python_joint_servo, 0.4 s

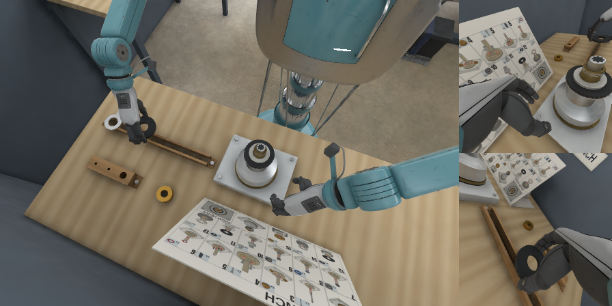R joints 11 61 -20 90 73 -45 -21, 446 -419 94, 0 -1 -100, 91 42 0, 73, tips 15 5 124, 21 93 126, 4 93 125. L joints 65 30 -85 82 80 -44 29, 478 46 122, -37 -31 -87, -86 47 20, 54, tips 15 -12 124, 21 -81 125, 4 -81 126. Torso joints 438. Base. Camera 643 -20 725, -32 -17 -93, -39 92 -4
right.servo_j([0.186, 1.061, -0.352, 1.579, 1.269, -0.785, -0.361])
right.gripper.move(0.073)
right.move_thumb(0.015, 0.005, 0.124)
right.move_index(0.021, 0.093, 0.126)
right.move_middle(0.004, 0.093, 0.125)
left.servo_j([1.143, 0.528, -1.489, 1.426, 1.400, -0.769, 0.514])
left.gripper.move(0.054)
left.move_thumb(0.015, -0.012, 0.124)
left.move_index(0.021, -0.081, 0.125)
left.move_middle(0.004, -0.081, 0.126)
torso.move(0.438)
base.move(0.000, 0.000, 0.000)

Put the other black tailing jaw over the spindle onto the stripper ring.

right.servo_j([0.324, 1.056, -0.414, 1.810, 1.279, -0.987, -0.359])
right.gripper.move(0.058)
right.move_thumb(0.016, 0.020, 0.124)
right.move_index(0.021, 0.084, 0.127)
right.move_middle(0.004, 0.086, 0.125)
left.gripper.move(0.055)
left.move_thumb(0.016, -0.012, 0.124)
left.move_index(0.021, -0.082, 0.125)
left.move_middle(0.005, -0.081, 0.126)
